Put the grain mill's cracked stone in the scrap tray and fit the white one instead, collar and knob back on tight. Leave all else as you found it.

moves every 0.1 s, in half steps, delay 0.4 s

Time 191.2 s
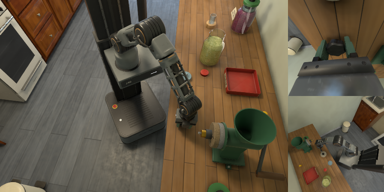C558 R538720341500600500599500485046e498619395

R500510500
R500512500
R500512500
R500500500
hold
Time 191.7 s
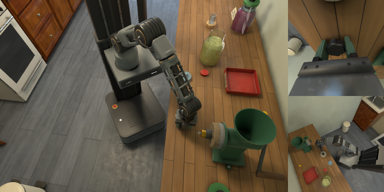C558 R538722341500600500599500485046e498620394

hold
hold
hold
hold
R500500500500500500518
hold
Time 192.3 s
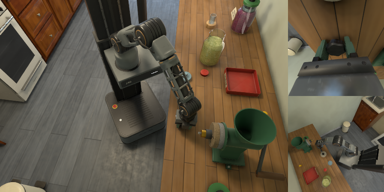C558 R538722341500600500599500485046e498620394

hold
hold
hold
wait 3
R500494500502500497500
R500486500503500492500
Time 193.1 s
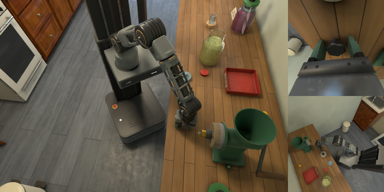C558 R538722341500600500599500485064e498620394

R502476501505502486500
R503466500507502480500
R502462494508502476500
R498466489511504473500
R495470484511504468500
R493474477514504465500
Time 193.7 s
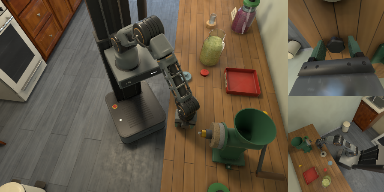C558 R538718342507600503599494484064e496618395

R492474474512504464500
R491476473512504464500
R491474473512504464500
R491474473514504465500
R492474474514504465500
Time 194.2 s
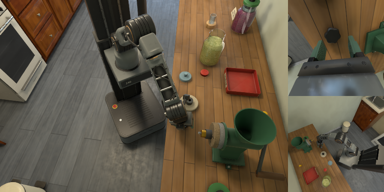C558 R537710337534593513593469479064e489615393

R492474474514504465500
R491474473515506464500
R491472473514506463500
R492472474512504464500
R495472476512504464500
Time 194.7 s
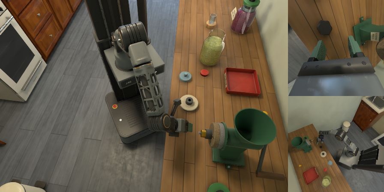C558 R535703330563575521577444471064e482618387

R500470477514504465500
R503470480514504465500
R506468482512504464500
R509468482512504464500
R511468483512504464500
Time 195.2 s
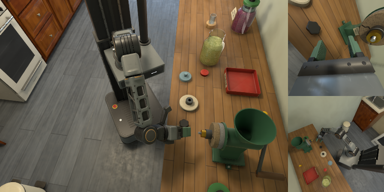C558 R533695323584547526554426460064e476625380

R512468484512504464500
R517468485512506464500
R523470487513504467482
R532476491513504467500
R536480495511504468500
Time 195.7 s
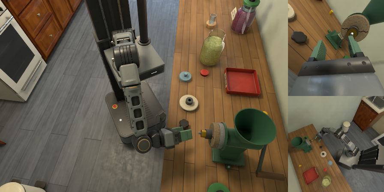C558 R535687318595514526526418449064e474632375

R540484498509504472500
R538488499508504476500
R530492500506502482500
R517496501506502489500
R507498500
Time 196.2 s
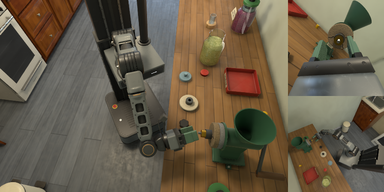C558 R543680316596482523500420439054e478640372

R502498501501500498500
hold
R500500500500500500473
hold
hold
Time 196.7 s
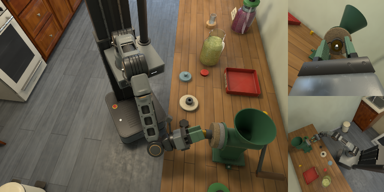C558 R548678316593470520490424436046e482644372

hold
hold
hold
hold
hold
R494500501
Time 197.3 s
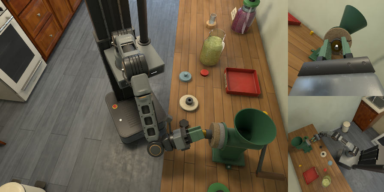C558 R548678316593470520489424436029e482644372

R485500503
R469500504
R458502506
R454502508500500503500
R457504510504502505500
R469506511507504510500
